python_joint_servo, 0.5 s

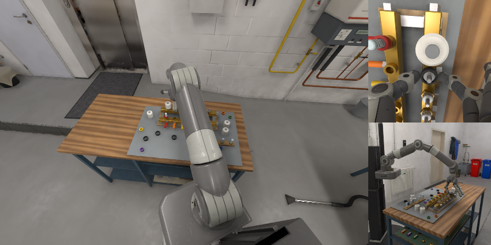R joints 5 58 -7 65 -11 67 -4, 752 -113 99, 1 0 -100, 89 -46 1, 34, tips 0 -31 176, 30 111 168, 0 27 178, -30 113 167. Torso joints 837. Base. Head -22 51. Camera 11 127 861, 59 -24 -77, -38 -92 0
arm.servo_j([0.093, 1.012, -0.127, 1.136, -0.192, 1.168, -0.066])
arm.gripper.move(0.034)
arm.move_thumb(0.000, -0.031, 0.176)
arm.move_index(0.030, 0.111, 0.168)
arm.move_middle(0.000, 0.027, 0.178)
arm.move_ring(-0.030, 0.113, 0.167)
torso.move(0.837)
base.move(0.000, 0.000, 0.000)
head.move(-0.390, 0.886)

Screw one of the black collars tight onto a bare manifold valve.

arm.servo_j([0.146, 1.006, -0.029, 1.139, -0.287, 1.162, -0.474])
arm.gripper.move(0.015)
arm.move_thumb(0.000, -0.021, 0.173)
arm.move_index(0.030, 0.114, 0.165)
arm.move_middle(0.000, 0.012, 0.173)
arm.move_ring(-0.030, 0.114, 0.165)
